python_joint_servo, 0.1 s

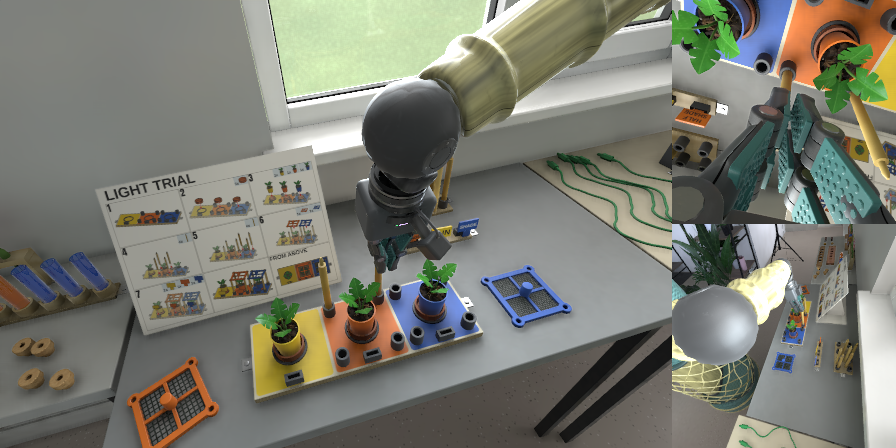R joints 110 28 63 110 -94 -73 106, 725 -37 159, 24 -12 -96, 43 90 0, 5. Torso joints 599. Base. Camera 491 210 517, 61 -44 -66, -64 -77 -8
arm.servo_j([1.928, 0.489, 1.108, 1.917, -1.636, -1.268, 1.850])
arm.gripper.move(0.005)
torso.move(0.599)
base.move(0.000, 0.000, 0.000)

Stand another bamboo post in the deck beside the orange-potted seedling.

arm.servo_j([1.929, 0.488, 1.108, 1.918, -1.635, -1.268, 1.851])
arm.gripper.move(0.019)
